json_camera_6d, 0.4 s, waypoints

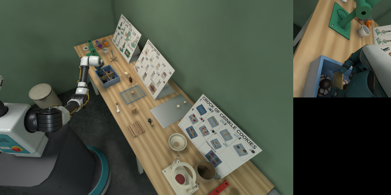R -401 -234 1409, 10 55 83, -29 -78 55, 17, tips 14 25 124, 15 70 125, 6 43 74, -10 40 66, -22 40 58. Base. Camera 1072, 0 -60 -80
{"arm": {"position": [-0.401, -0.234, 1.409], "rotation": [-0.951, 0.298, -0.085, -0.294, -0.781, 0.551], "gripper": 0.017, "thumb": [0.014, 0.025, 0.124], "index": [0.015, 0.070, 0.125], "middle": [0.006, 0.043, 0.074], "ring": [-0.010, 0.040, 0.066], "little": [-0.022, 0.040, 0.058]}, "base": [0.000, 0.000, 0.000]}

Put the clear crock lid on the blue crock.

{"arm": {"position": [-0.401, -0.246, 1.394], "rotation": [-0.951, 0.298, -0.085, -0.294, -0.780, 0.553], "gripper": 0.016, "thumb": [0.015, 0.025, 0.124], "index": [0.015, 0.069, 0.125], "middle": [0.006, 0.043, 0.074], "ring": [-0.010, 0.040, 0.066], "little": [-0.022, 0.039, 0.059]}, "base": [0.000, 0.000, 0.000]}
